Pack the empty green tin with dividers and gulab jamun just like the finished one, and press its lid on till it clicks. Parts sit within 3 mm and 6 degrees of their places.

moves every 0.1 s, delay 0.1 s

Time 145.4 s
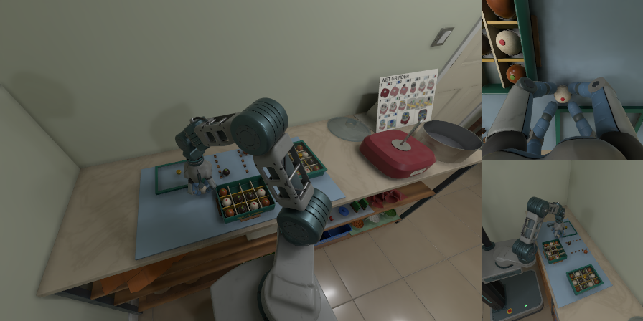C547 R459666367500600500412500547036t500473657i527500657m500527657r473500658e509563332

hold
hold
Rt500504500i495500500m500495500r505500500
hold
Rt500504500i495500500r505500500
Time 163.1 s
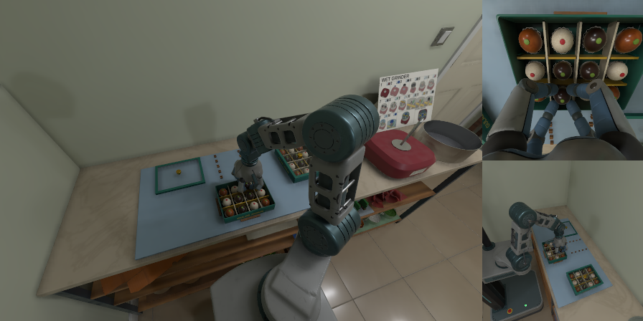C547 R506663369496599510412492546029t500476657i523500657m500524658r476500658e543553318

hold
Rt500498500
hold
Ri502500501
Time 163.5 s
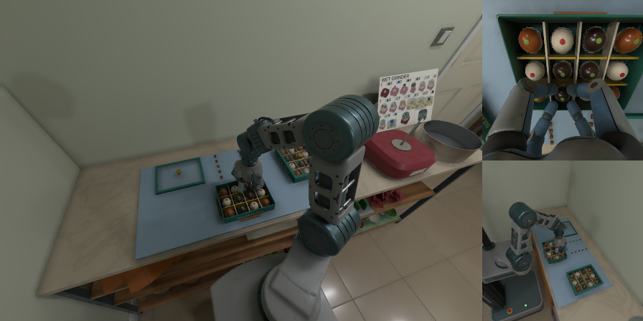C547 R506663369496599511412492546032t500474657i524500657m500526658r474500658e543553318

Rt500498501i503500501
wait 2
R500493500t500497501i504500501m500501500r499500500
R498486500i504500501
R488479503t500499500i502500500m500502500r498500500
R475476506498500499500t500501500
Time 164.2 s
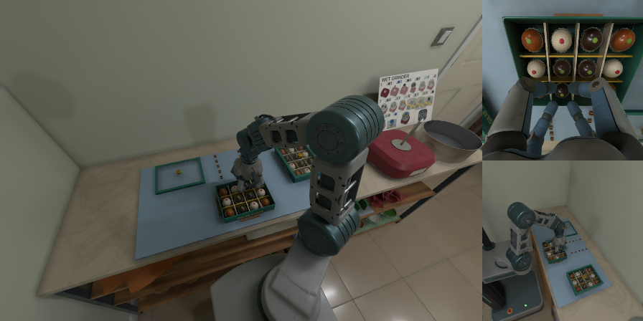C547 R505660369496599511412492546035t500472658i527500658m500526658r474500658e544552316

R460482510496500498500
R449492513494500498500i499500500
R447499514494500498500
R452501512495500499500
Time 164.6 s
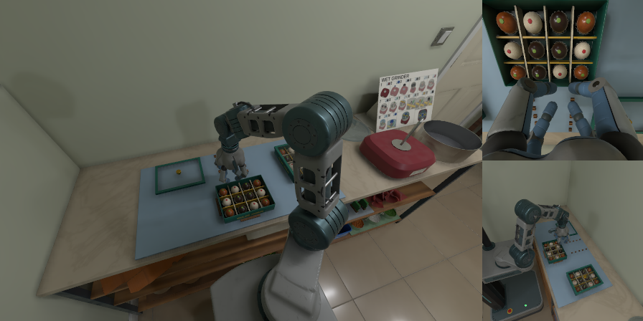C547 R487652373499600504412497547036t500472658i528500658m500528658r472500658e534554322

R463501509e473512518
R473501507499500500500
R484502504
R489502502
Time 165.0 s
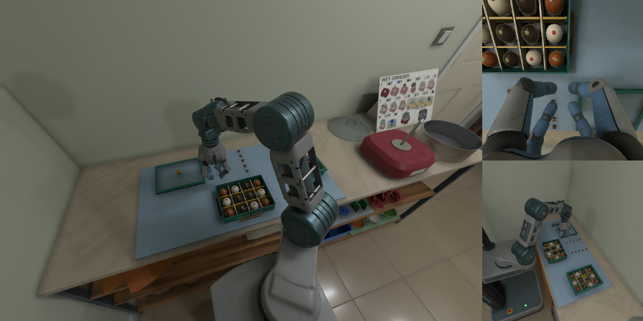C547 R472653377500600500412500547036t500473658i527500658m500528658r472500658e521558331

R495501501
hold
hold
hold
R493499502
